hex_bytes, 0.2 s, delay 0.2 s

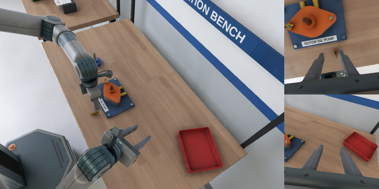R 51 722 317, 54 57 61, 75 0 -66, 55. L -166 833 515, 0 100 0, 47 0 -88, 49. Camera 910, 6 82 57, 100 -8 0

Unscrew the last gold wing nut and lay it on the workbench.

80080080080080080091D8507777958008019DB9E5
